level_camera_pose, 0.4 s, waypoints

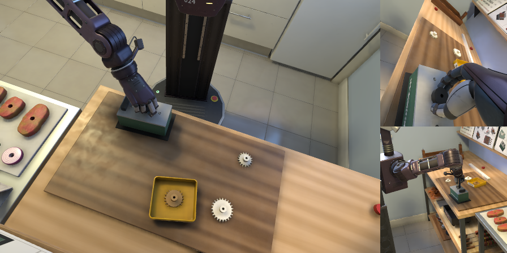R -75 564 365, 0 100 0, 71 0 -71, 28, tips 13 18 104, 20 58 105, 6 61 105, -8 34 55, -18 33 50. Base. Camera 665, 8 88 47, 100 -9 0
R481641341500600500571500429028t500500500i500500500m500500500r500500500l500500500 B500500500

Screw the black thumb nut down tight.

R481641341499600501552501415010t501513497i499495499m500493498r500500497l500500498
